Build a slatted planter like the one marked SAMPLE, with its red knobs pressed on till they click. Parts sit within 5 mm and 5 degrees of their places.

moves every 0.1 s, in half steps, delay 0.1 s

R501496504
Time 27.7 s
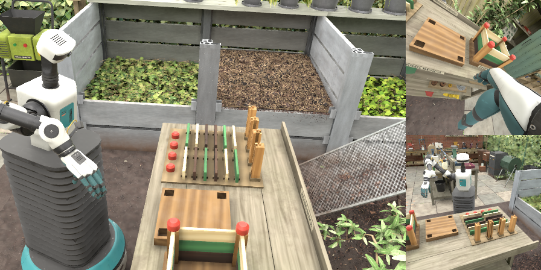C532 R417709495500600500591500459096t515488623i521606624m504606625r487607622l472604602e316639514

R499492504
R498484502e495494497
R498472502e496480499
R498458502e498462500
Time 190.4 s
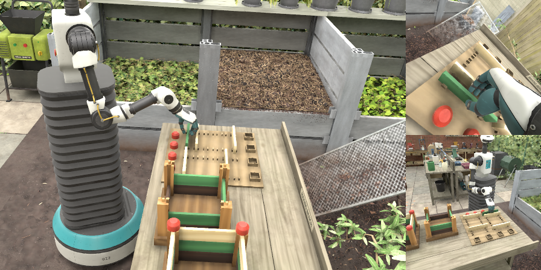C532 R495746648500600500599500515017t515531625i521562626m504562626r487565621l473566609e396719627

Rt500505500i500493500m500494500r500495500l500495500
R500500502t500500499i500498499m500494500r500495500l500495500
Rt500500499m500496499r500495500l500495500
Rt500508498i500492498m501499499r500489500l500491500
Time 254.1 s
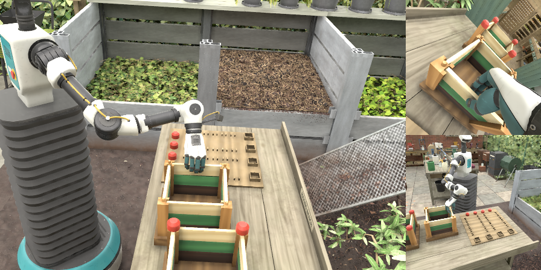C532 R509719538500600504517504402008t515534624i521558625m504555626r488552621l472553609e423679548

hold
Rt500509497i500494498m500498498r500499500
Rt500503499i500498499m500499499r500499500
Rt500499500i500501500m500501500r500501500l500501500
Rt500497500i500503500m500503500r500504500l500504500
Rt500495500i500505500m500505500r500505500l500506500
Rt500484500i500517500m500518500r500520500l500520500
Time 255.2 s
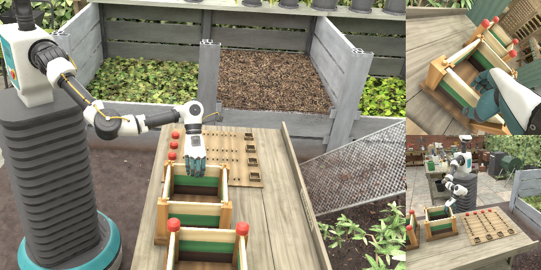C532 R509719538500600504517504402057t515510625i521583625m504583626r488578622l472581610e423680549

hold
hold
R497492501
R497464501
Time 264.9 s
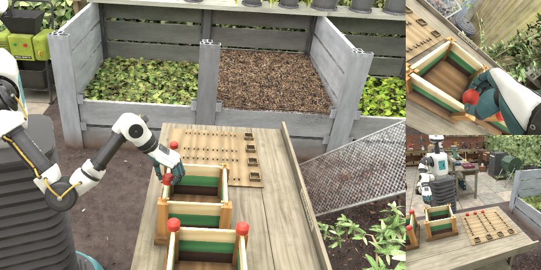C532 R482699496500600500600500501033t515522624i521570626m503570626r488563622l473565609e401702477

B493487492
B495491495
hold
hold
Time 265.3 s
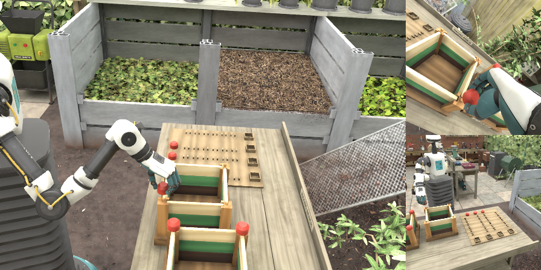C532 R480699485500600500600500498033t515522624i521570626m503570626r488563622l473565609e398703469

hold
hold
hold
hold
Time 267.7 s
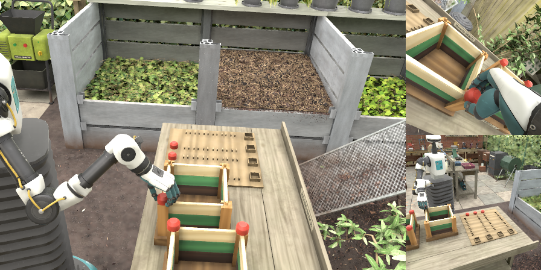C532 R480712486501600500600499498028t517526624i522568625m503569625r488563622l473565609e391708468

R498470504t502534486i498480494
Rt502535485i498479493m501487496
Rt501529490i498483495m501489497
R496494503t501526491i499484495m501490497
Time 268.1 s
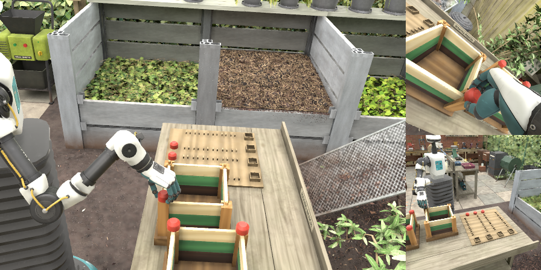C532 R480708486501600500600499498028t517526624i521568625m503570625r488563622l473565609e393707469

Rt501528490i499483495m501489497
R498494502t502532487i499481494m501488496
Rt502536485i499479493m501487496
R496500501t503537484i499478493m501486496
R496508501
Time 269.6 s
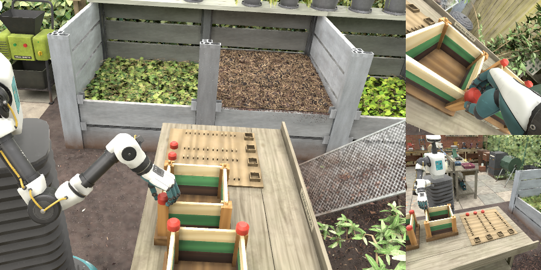C532 R480712487501600500600499498029t517525624i522568625m503570625r488563622l473565609e391708469

Rt500496499i500505500m500505500r500506500l500506500
R498498502t499484500i499517500m500517500r500518500l499520500
Rt498483500i499515500m501521500l500520500
Rt498489500m501520499r500513500
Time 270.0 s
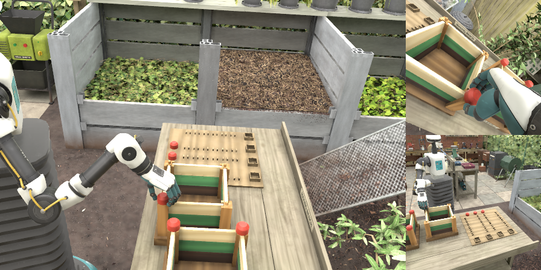C532 R480712487500600500600500498043t517518624i522576626m503576625r487571622l472575610e391708469

Rt499497500i500502500m501513499r500507500
hold
R498492502m500496501l500501500
R498466502t500501500m500493501r500501500
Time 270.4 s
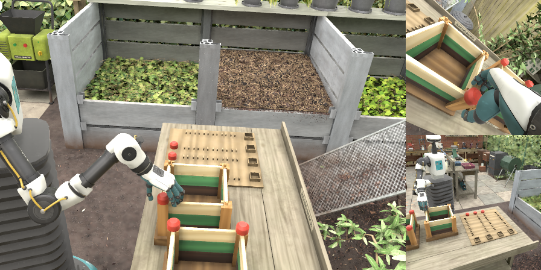C532 R480712487500600500600500498069t515507624i521586626m504597624r487585622l473589609e391708469

R498434502m500492501
R500416502m500494500
R500422502
R498448502
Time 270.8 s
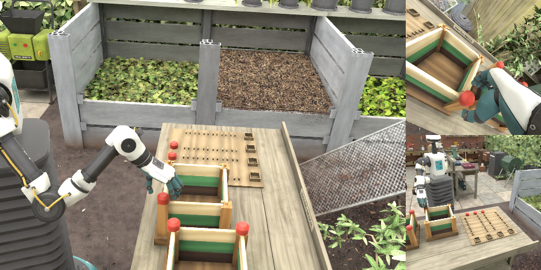C532 R480702487500600500600500498064t515508624i521586626m504588625r487586622l473589609e396704469

R498476502
hold
hold
hold
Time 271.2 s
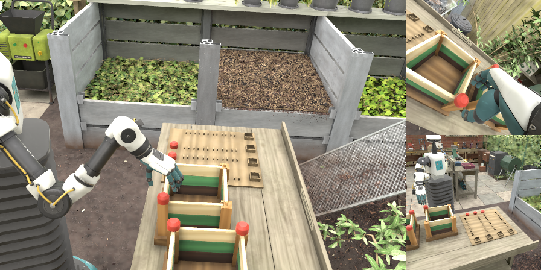C532 R480696486500600500600500498063t515508624i521586626m504586625r487586622l473589609e400702470

hold
hold
R497496506
hold
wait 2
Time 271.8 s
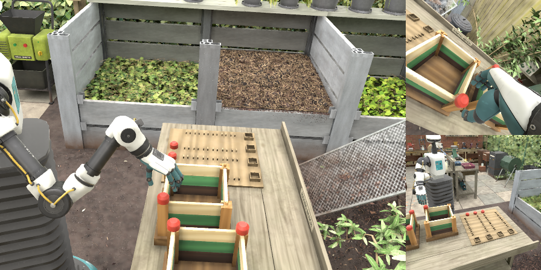C532 R480696487500600500600500498063t515508624i521586626m504586625r487586622l473589609e400702470

B500500501
B502504509
B504509525
B507516543
B510522557
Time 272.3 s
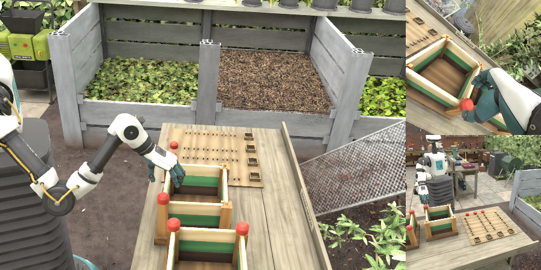C532 R482696495500600501600500503063t515508624i521586626m504586625r487586622l473589609e402702474

B511525565
B511526569
B511525567
B510522557
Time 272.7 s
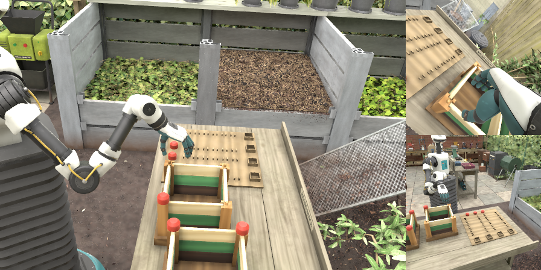C532 R487696537500600500598500522063t515508624i521586626m504586625r487586622l473589609e412702499

B507517544
B504511528
hold
hold
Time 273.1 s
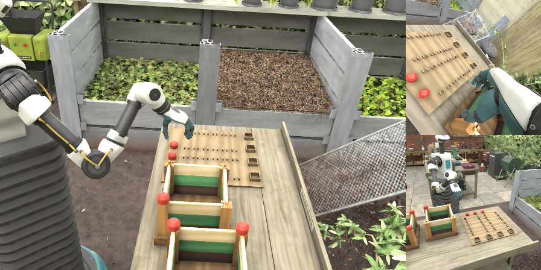C532 R486696561500600500595500533063t515508624i521586626m504586625r487586622l473589609e417702516

hold
hold
R496496507
hold
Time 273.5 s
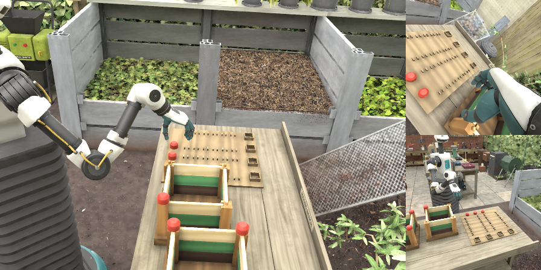C532 R486696559500600500595500532063t515508624i521586626m504586625r487586622l473589609e417702517

hold
hold
hold
hold
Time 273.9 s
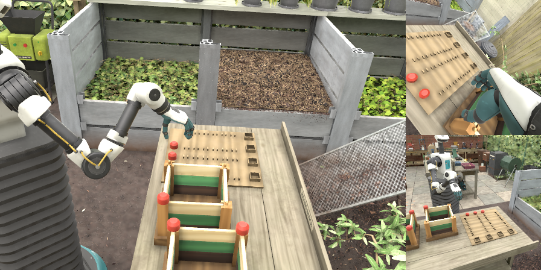C532 R486696560500600500595500532063t515508624i521586626m504586625r487586622l473589609e417702517

hold
R493516523500496500500
R490538546500490500500
R487560570500486500500
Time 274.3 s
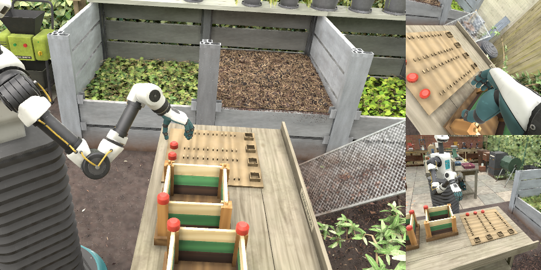C532 R486698562500600500594500534063t515508624i521586626m504586625r487586622l473589609e416703518

R487568579500484500500
R486574585500484500500
R486576585498482499500
R484576584499482497500
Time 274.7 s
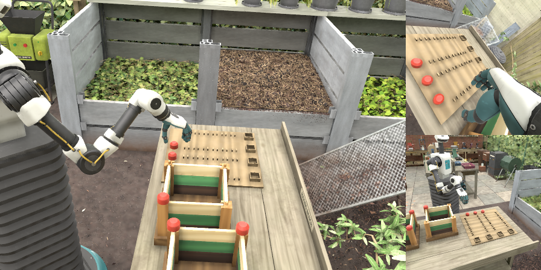C532 R484712577499600500590501544063t515508624i521586626m504586625r487586622l473589609e407708532

R485574582501484498500
R485574582501484498500l499502499
R485574582500484500500
R484574584500482500500
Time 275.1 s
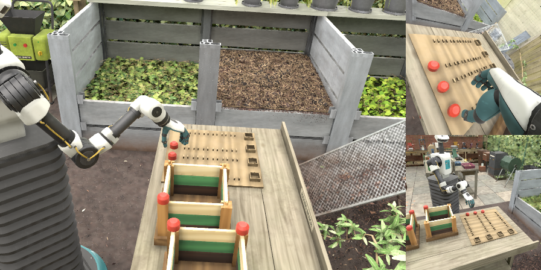C532 R481727593500600500584500554063t515508624i521586626m504586625r487586622l473588609e398710544

R486572580500484500500
R489568562501488498500
R492558538501492498500
R495536515
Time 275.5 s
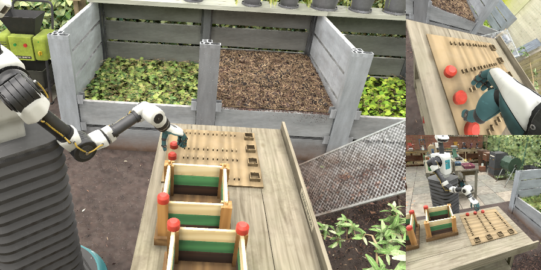C532 R479742607500600499579501562063t515508624i521586626m504586625r487586622l473587610e394709553

hold
hold
R497496501
hold
R497506501t500513500i500489499m500488500r500488500l500492499
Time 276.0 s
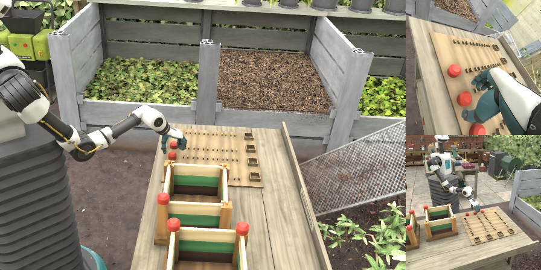C532 R479745608500600500578500563063t515508624i521586626m504586625r487586622l473587610e393709553

R497522501i500489499
R497538501t500512500i500488500m500488500r500488500l500492499
R497542501t500510500i500489500m500489500l500490500
R498532499t500502500i500499500m500499500r500496500l500493500
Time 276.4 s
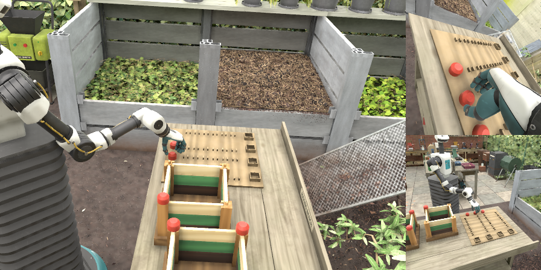C532 R479750609500600500578500563040t515520624i521575625m504574625r487574622l473579609e393709553

R496516498t501516496i499493498m500497499r500496500l500494500
R496506498t503532489i499486496m500493497
Rt504539484i499480494m500489496
Rt503537485i499479494m500488496
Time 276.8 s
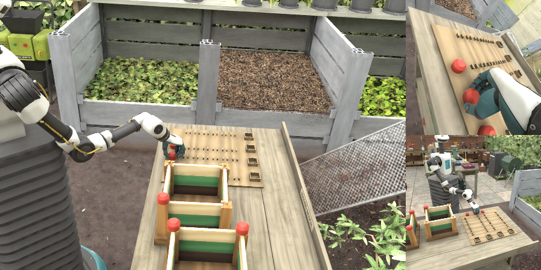C532 R479754609500600500578500563033t516524624i521571625m504572625r487569622l472571609e393710552

Rt503537485i499477494m501486496r500497500l500497500
hold
Rl500498500
Rt503535486i499479494
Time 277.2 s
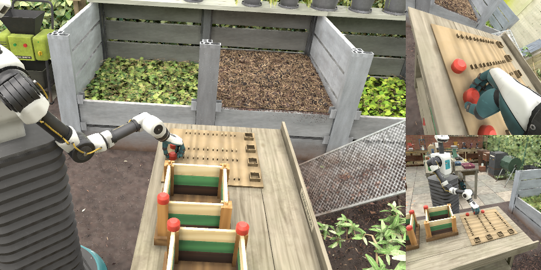C532 R479754609500600500578500563032t516525624i521571625m504572625r487566622l472568609e393710552

Rt503533487i499480494m500487496
R498484499t502531489i500481495m500488497
R499456497t502529490i500482495
R509426487500504500500t502528490
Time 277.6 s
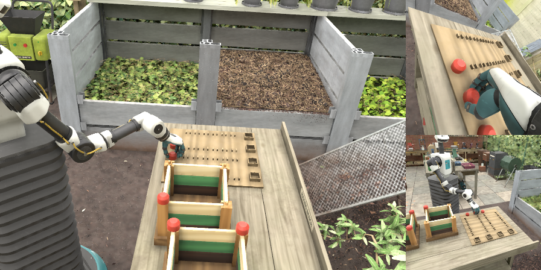C532 R479753608500600500578500563032t515525624i521571625m504572626r487565622l472568609e393710552

R523408469500510500500t502527491i499483495m501488496
R537410449500516500500t502526492i499484496
R547418434500518500500t502525492m500489496
R553426426500520500500i499485496
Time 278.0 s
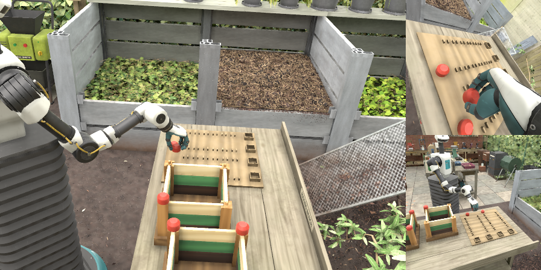C532 R484737602500600500582500557032t515525624i522571625m504572626r487565622l472568609e397709551

R557428423500520500500
R553430426500520500500
R553430426500522500500t502527491i499484496
R553428426500522500500
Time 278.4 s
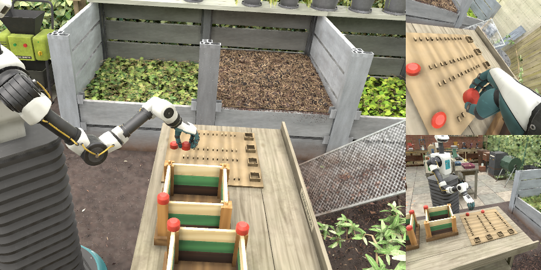C532 R496724587500600500589500545032t515525624i521571625m503572625r487565622l472568609e407706543

R553428426500522500500
R553430426498520499500
R553430426498520499500
R554434424498522499500
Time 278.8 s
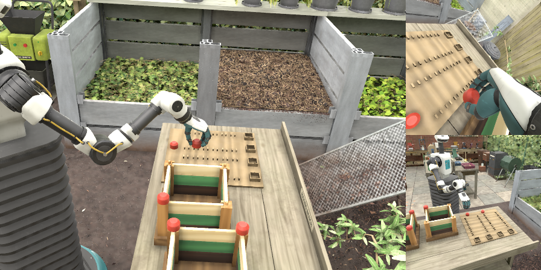C532 R507711572500600500595500532032t515525624i521571625m503572625r487565622l472568609e418699535

R556438421500524500500
R561450416500524500500
R562464413500524500500
R564478409499526497500
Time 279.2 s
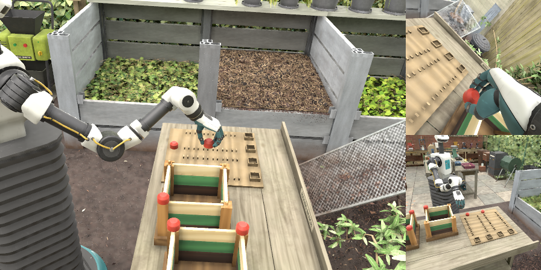C532 R519700557499600500599501516032t515525624i521571625m503572625r487565622l472568609e428690529

R564488409499526497500
R555504423498522499500
R539524446500516500500
R519530472
